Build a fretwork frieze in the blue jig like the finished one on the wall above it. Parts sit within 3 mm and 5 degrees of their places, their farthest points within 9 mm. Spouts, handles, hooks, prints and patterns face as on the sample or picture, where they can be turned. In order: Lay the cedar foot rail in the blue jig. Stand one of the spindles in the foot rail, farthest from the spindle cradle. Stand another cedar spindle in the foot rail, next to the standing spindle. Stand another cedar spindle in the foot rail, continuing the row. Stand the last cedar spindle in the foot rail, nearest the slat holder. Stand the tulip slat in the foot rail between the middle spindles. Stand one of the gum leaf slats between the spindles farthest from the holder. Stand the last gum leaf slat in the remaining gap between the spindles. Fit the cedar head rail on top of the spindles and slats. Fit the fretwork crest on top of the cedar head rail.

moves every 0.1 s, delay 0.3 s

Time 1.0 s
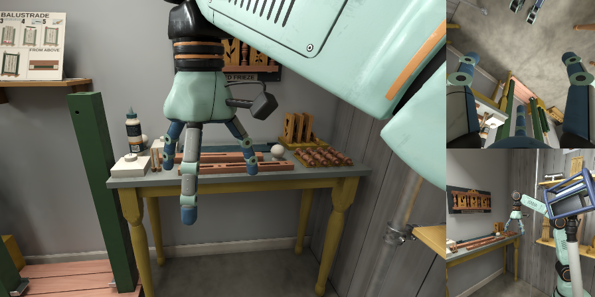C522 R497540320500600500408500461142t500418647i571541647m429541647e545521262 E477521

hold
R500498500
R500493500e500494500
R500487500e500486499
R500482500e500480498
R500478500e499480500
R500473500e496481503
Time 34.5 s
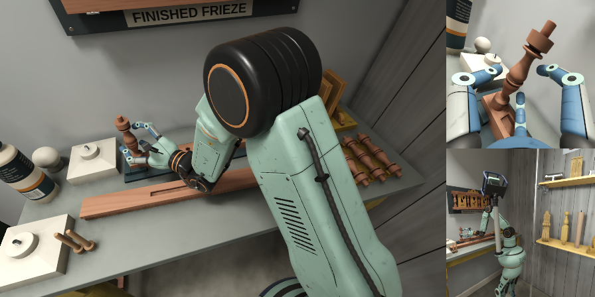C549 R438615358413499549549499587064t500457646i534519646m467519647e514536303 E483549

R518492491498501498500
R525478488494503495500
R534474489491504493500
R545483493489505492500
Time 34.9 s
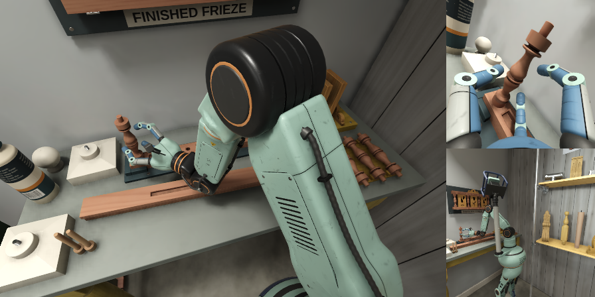C549 R441615356413499549549499587065t500459647i535520646m465520647e515535303 E483549

R551494499489505491500
R553500503489505491500
R552504503489505492500
R552505503489506492500
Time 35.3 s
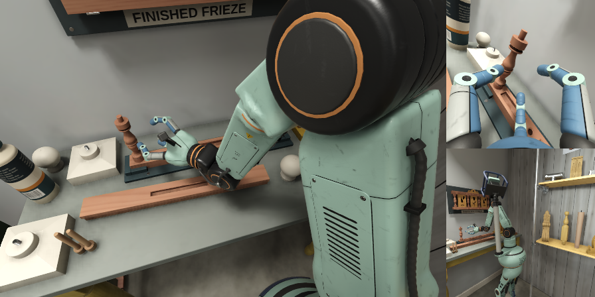C549 R457607353417515554555505584065t500459647i535520646m465520647e528521290 E483549

R552504503489506491500
R552504504489506491500
R552504504488506491500
R551504504488506491500
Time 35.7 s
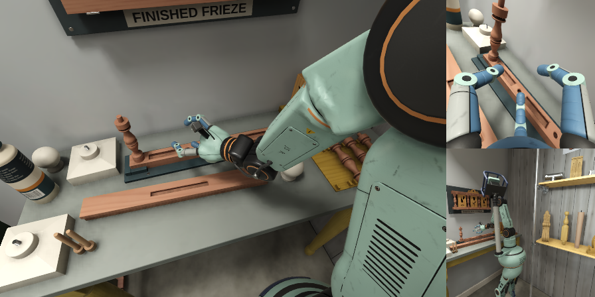C549 R480609354424534556562511578065t500459647i535520646m465520647e542514279 E483549

R552504504489506491500
R552504505489505491500
R552504505488506490500
R552504505488506490500
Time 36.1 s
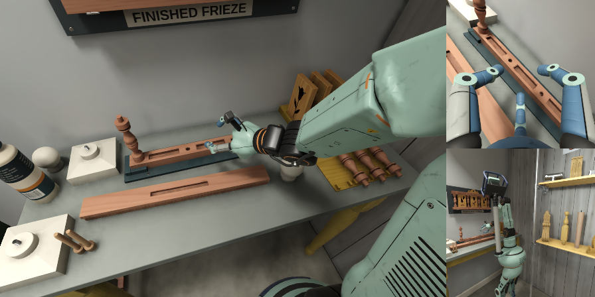C549 R500611355433550555569514571065t500459647i535520646m465520647e549511269 E483549

R552504504488506491500
R551504504488506491500
R552505505488505491500
R552505505488505491500
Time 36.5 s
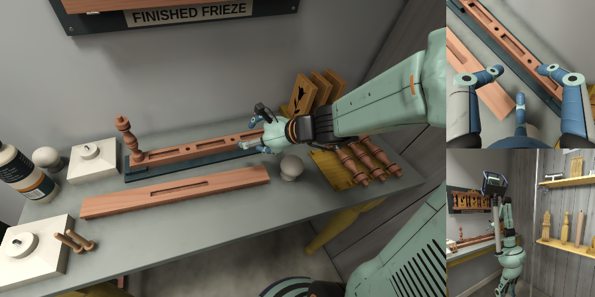C549 R526614357447569549577516561065t500459647i535520646m465520647e551510265 E483549

R551506505488506490500
R551505504488506490500
R552506504488505491500
R551506505489505491500
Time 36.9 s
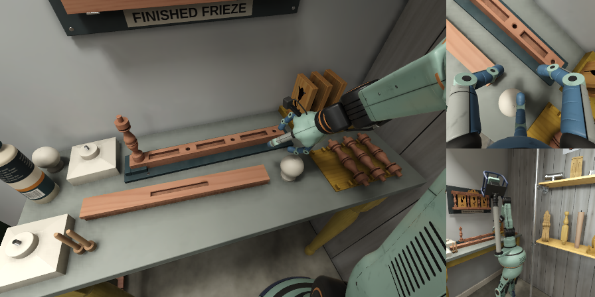C549 R550616358461583539584515552065t500459647i535520646m465520647e553511268 E483549

R551506505489505491500
R552507505489505491500
R552509505488505491500
R552512504488505491500
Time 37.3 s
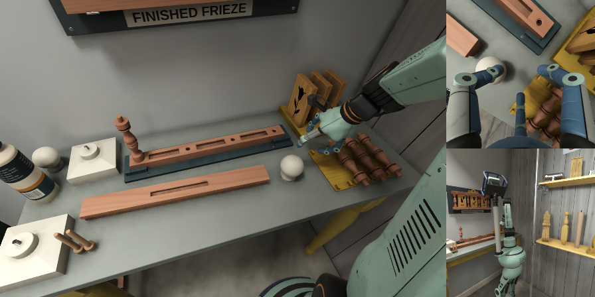C549 R570618359474592529589512543065t500460647i535520646m465520647e557512275 E483549

R549516504489505491500
R544521504489505491500
R535522504491504492500
R522518502493503495500
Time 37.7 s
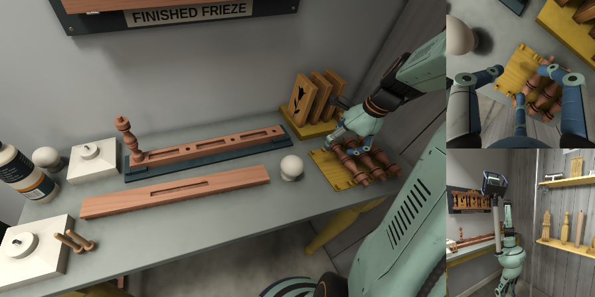C549 R596623360489599512594506534065t500460647i535520646m465520647e565517286 E483549

R511512501496502497500
hold
hold
R500500500
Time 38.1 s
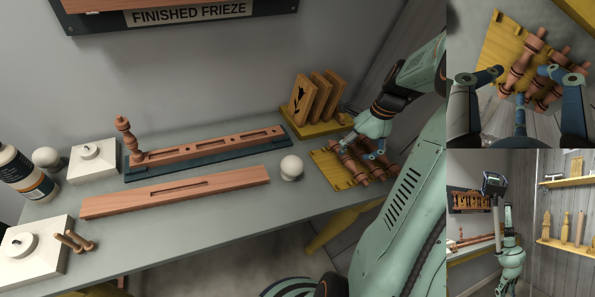C549 R609630361499600501596501528065t500460647i535520646m465520647e572523296 E483549

hold
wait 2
R499505500t500502500i498499500m502499500
R499511500t500506499i493496499m507496499
R500516499t500502500i498499500m502499500
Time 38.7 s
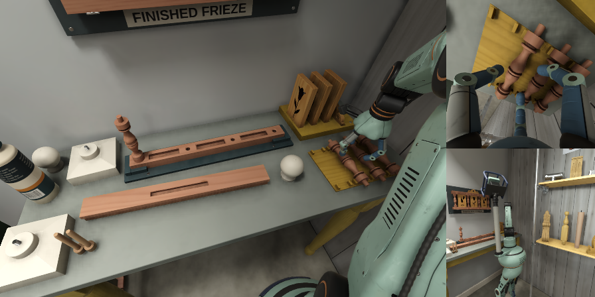C549 R610631361500600500596500527065t500460647i535520646m465520647e572524297 E483549

R500518499t500506499i493496499m507496499
R500515500t500500501i501500501m499500501
R500510500
R500505500
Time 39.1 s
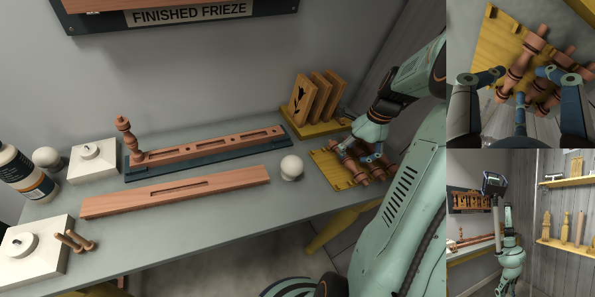C549 R610635361500600500596500527056t500463646i531518646m469518646e573525299 E483549

Ri501501500m499501500
R500500500
hold
Rt500506500i496498500m505497500
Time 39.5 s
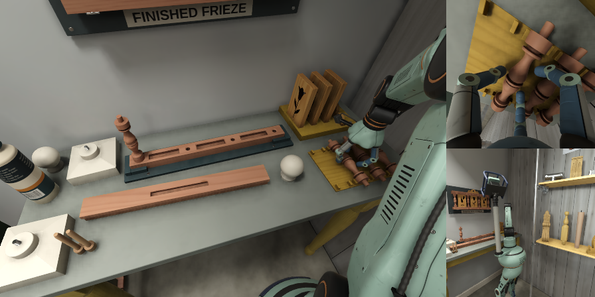C549 R610640361500600500596500527056t500464647i531518647m469518647e574527301 E483549

hold
Rt500507499i496498500m505497500
Rt500506500i496497500m505497500
Rt500506500i496497500m505497500
Rt500505500i496497500m505497500
Rt500500499i496498500m500500499
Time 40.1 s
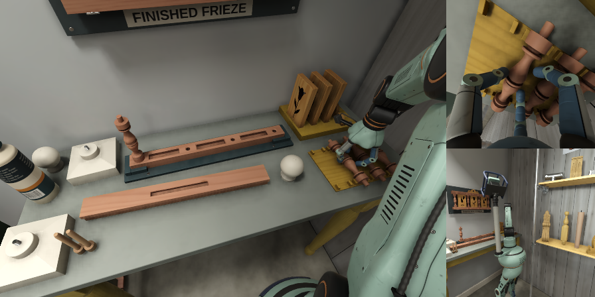C549 R610640361500600500596500527047t500469647i528516647m473515647e574527301 E483549

Ri495498500
Ri495498500m500499499
Ri495498500
Rt500503499i497498499m503498499
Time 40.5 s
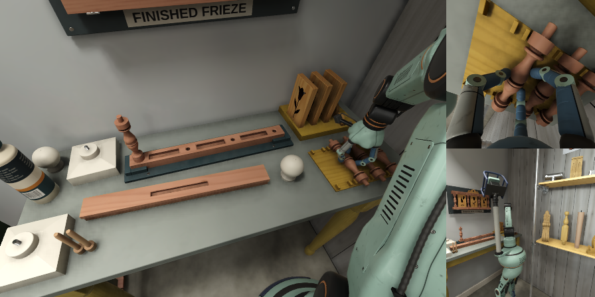C549 R610640361500600500596500527040t500473647i524513647m475515648e574527301 E483549

Rt500507498i493496496m509495497
Rt500511497i488493494m514492495
Rt500511496i488492493m513492494
R500499500t500511496i488492494m512492495
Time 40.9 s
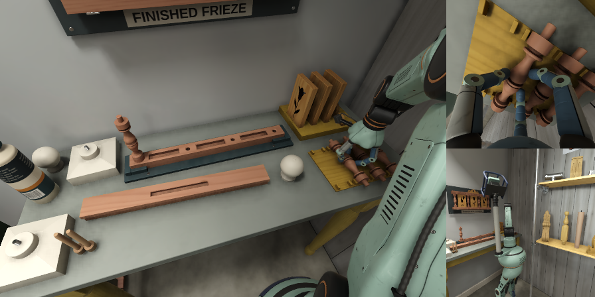C549 R610640361500600500596500527038t500472646i521512647m475515647e574527301 E483549

R500492500t500511496
R498482500m511492495
R492469500504498503500i489492495
R484459501509496506500
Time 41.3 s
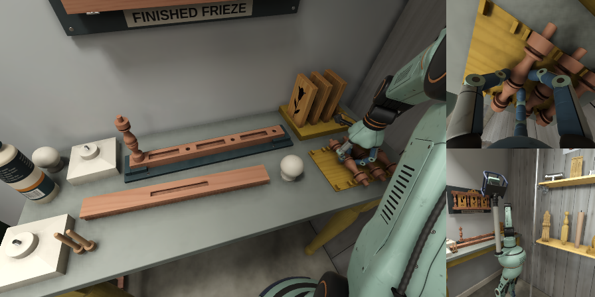C549 R610640361500600500596500527034t500474646i519511646m478514646e574527301 E483549

R478453500511495509500
R473455500512494510500
R466460501514494510500
R459467501514494511500
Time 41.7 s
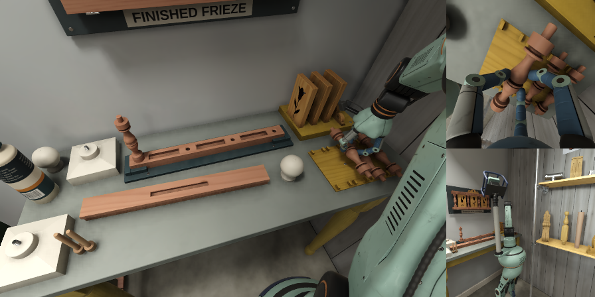C549 R604625361494599509595503531034t500474646i519511646m478514646e570521293 E483549

R454478502513494511500i490491495m510491495
R450486503513494510500
R448492502513494510500
R446495502513494510500
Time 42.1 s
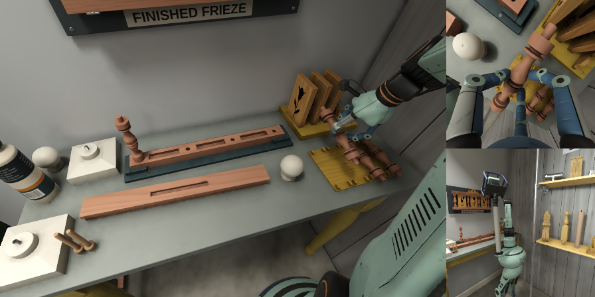C549 R588609362477593527591510541034t500474646i519511646m478514646e563514280 E483549

R445497502513494511500
R447498502512494511500
R446498502513494510500
R446498502513494510500
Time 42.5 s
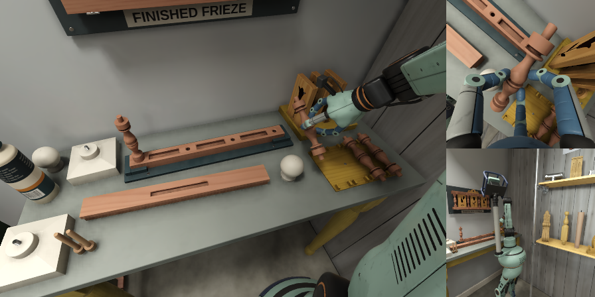C549 R565605364462582542585513551034t500473646i519511646m478513646e556511271 E483549

R446498502513494510500
R446498503513494511500
R446498503513494511500t500512496i491490495
R445498503513494510500
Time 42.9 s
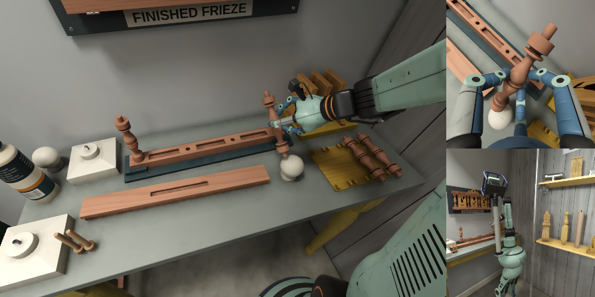C549 R544603365448569551579515560034t500473646i519511646m478513646e553510266 E483549

R445498503513494510500
R446499503513494510500
R446499503513494510500
R444499503513493510500
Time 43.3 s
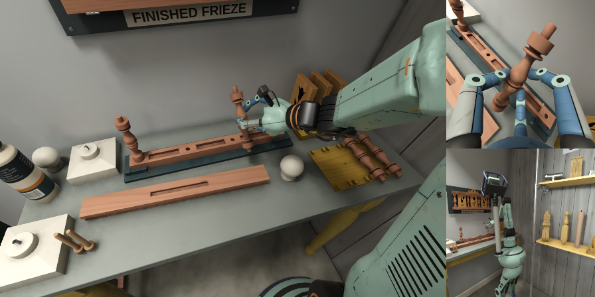C549 R516601367433546558570512571034t500473647i519510646m478513646e551511269 E483549

R445499503512494510500
R447502503512494510500m509491496
R458512502512494509500
R471522501512494509500
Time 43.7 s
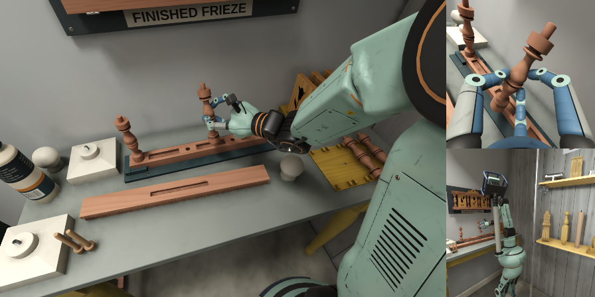C549 R493599368423525558562508578034t500473647i519510646m478513646e548513279 E483549

R486524501509496507500
R496520500505497504500
R500512499503499502500
hold
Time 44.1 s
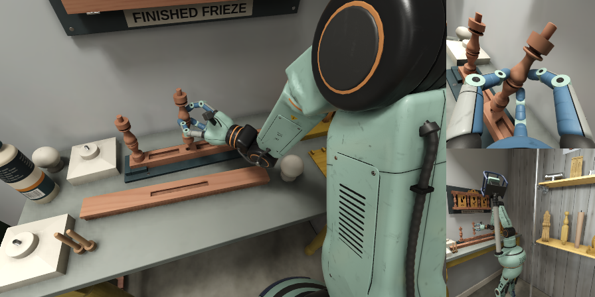C549 R477604369416504555555501584034t500473647i519510646m477513646e540522296 E483549

hold
hold
R499502500501499500500
R498505500502499500500
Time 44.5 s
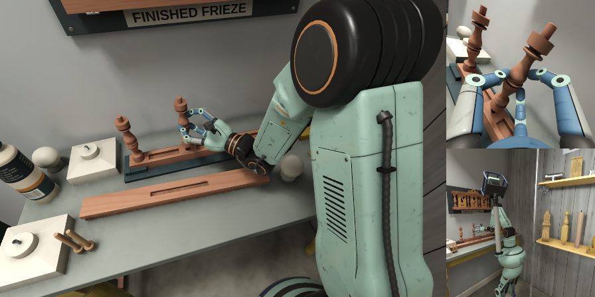C549 R477608369416500554554499584034t500473647i519510646m477513646e538528305 E483549

R499504500
R499502499
R500503499t500513495i492490495m509491496
R500505500
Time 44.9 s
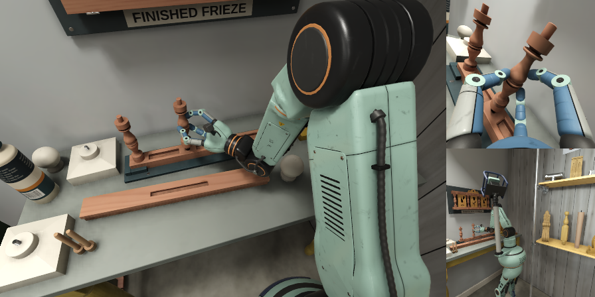C549 R476609369415499553553498585034t500473647i519510646m477513646e537529306 E483549

R500506501
R500506500
R500506499
R500505500
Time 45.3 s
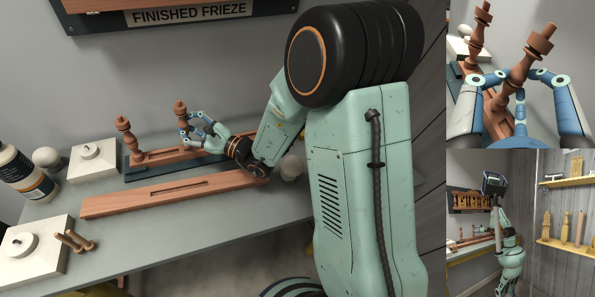C549 R476611369415499553553498585034t500473647i519510646m478513646e537530307 E483549

hold
R500503500500500499500m507491497
hold
hold
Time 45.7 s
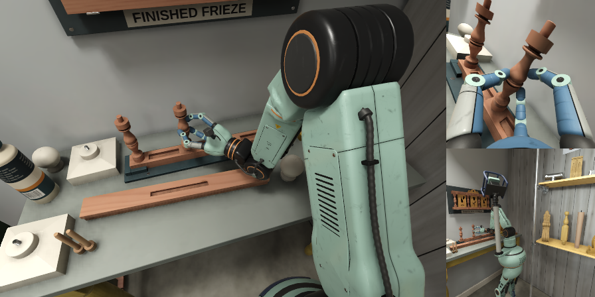C549 R476612369415498553553498585034t500473647i520509646m479513646e536531309 E483549

R500506501
R500510501
R501512501499500500500
R501510502i491492496m506491496
R500508501
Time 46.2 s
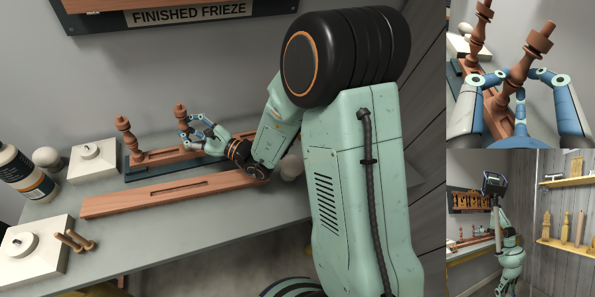C549 R476613369415499553553498585034t500473647i520509646m479512646e536532310 E483549

hold
R499503501t500512496i486494494m511494495
R499501501
R500501500
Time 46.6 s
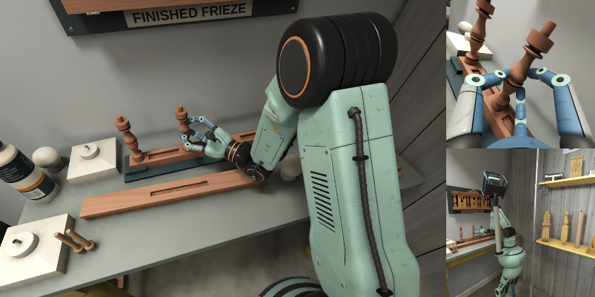C549 R476615369415498553553499585034t500473647i521510646m479512646e535534312 E483549

R500501500
Rm510492495
hold
Rt500508497i491494496m508493496
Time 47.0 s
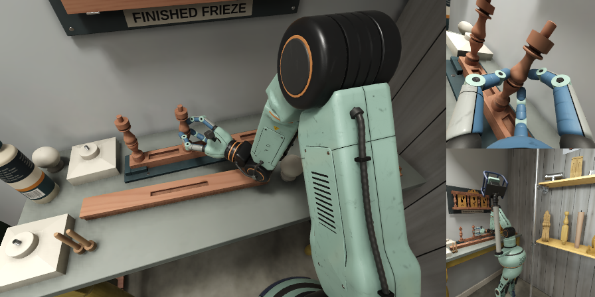C549 R476615369415499553553499585033t500473647i520511646m480513646e536533311 E483549

Rt500503499i497498499m503498499
Rt500499500i501501500m499501500
Rt500497500i503502500m497502500
Rt500495500i504503500m496503500
Rt500485500i515509500m487507500
Rt500484499i513508500m489505500
Rt500490499
Rt500499500m496501500
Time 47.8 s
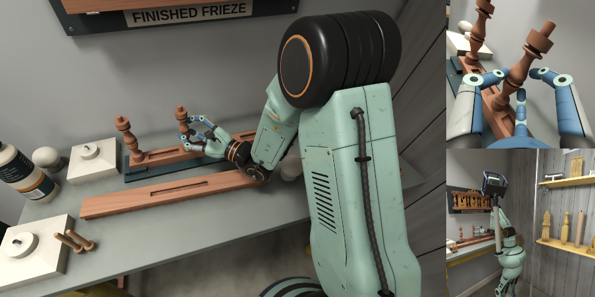C549 R476615369415499553553499585042t500469647i523513646m476516646e536533311 E483549

Rt500503500i501501500
R501500500
R506500496t500502500
R513497492499501500500
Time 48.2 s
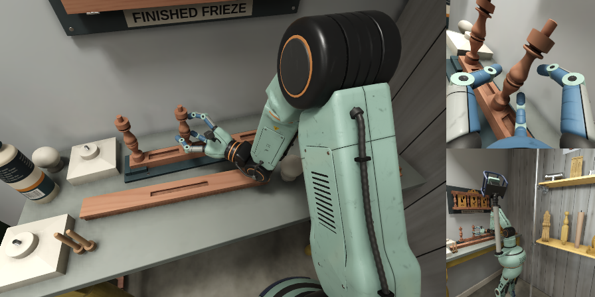C549 R476615369415499553553499585066t500457646i535520646m466520646e536533311 E483549

R521485488495502497500
R528475487491504494500
R537479489489505491500
R545490494487506490500
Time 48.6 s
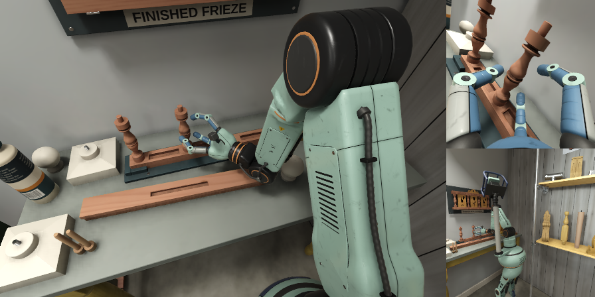C549 R479615367416499553553499584065t500459646i535520646m465520646e537532310 E483549

R550499499486506490500
R551504501487506491500
R552506502487506491500
R551506502487506490500
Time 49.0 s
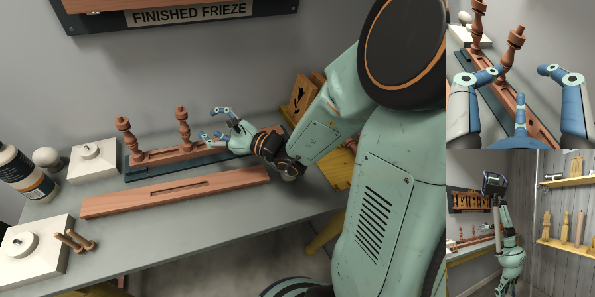C549 R495608363421518558560505580065t500460646i535520646m465520646e547518291 E483549

R552506502486506489500
R552507502486506490500
R552507503486506490500
R552507502486506490500
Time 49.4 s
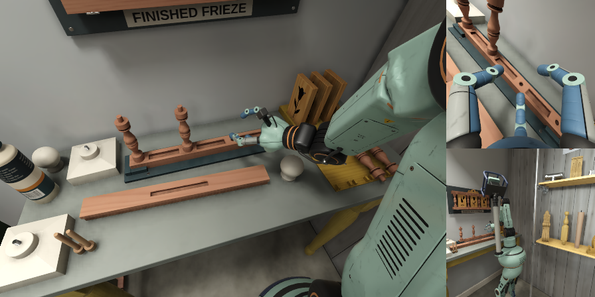C549 R520611363431543559569512572065t500460646i535520646m465520646e553514279 E483549

R551506502487506489500
R550506502487506490500
R551507503486506490500
R552508503486506490500
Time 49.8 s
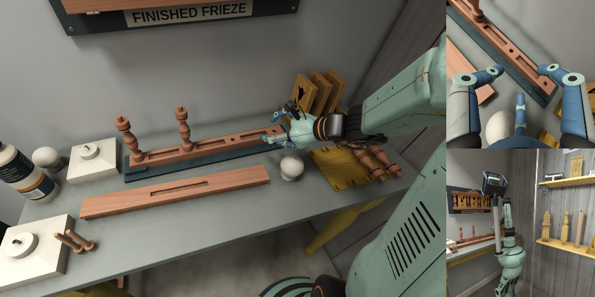C549 R541614364442561554576515564065t500460646i535520646m465520646e556512275 E483549

R550508503487505490500
R550508503487505490500
R551509503486506490500
R550510503487506490500
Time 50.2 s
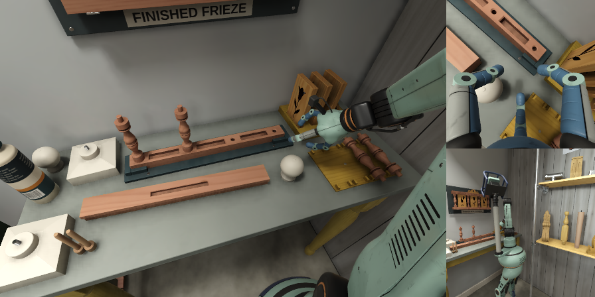C549 R566618364459580543584515552065t500460646i535520646m465520646e559513277 E483549

R550511503487505490500
R551512503487505490500
R550513503487506490500
R549514502487506490500
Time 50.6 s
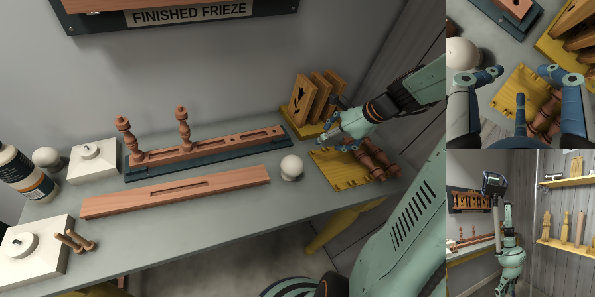C549 R589622365475592529590511542065t500460646i535520646m465520646e565516284 E483549

R548515502487505490500
R543514503488505491500
R532511503491504493500
R521508501494502495500
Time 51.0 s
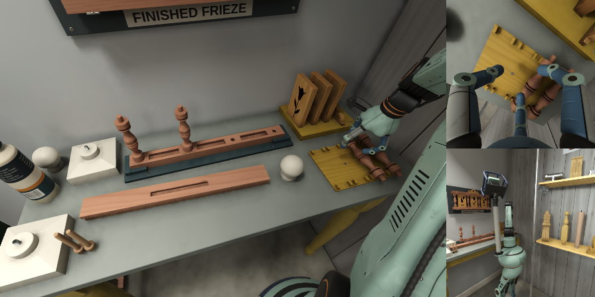C549 R612627365490599512594505533065t500460646i535520646m465520646e574522294 E483549

R510504500
R502501500499500499500
hold
hold
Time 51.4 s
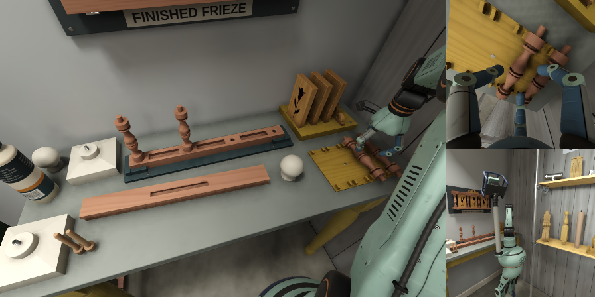C549 R625631365500600501596500528065t500460646i535520646m465520646e580529301 E483549

hold
R500505500t500504500i496498500m503498500
R499511500t500503500m504498500
R499516500t500503500i497498500m503498500
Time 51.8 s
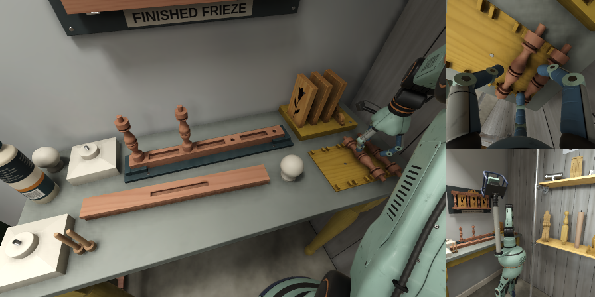C549 R625631365500600500596500528065t500460646i535520646m465520646e581530302 E483549

R499517500t500503499i495497499m505497499
R499515500t500500501i499500500m500500501
R499511500t500500501
R500506500i502501501m499501501
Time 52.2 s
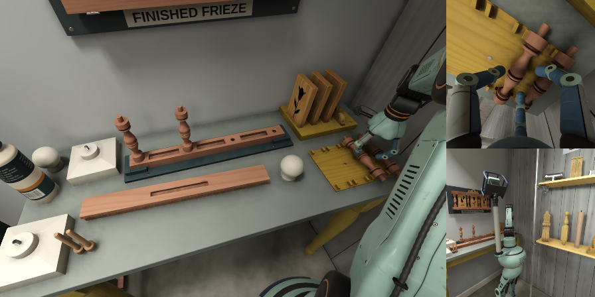C549 R625636365500600500596500528058t500463646i532518646m468518646e581531303 E483549

hold
Ri501500500
hold
Rt500506500i495497500m505497500
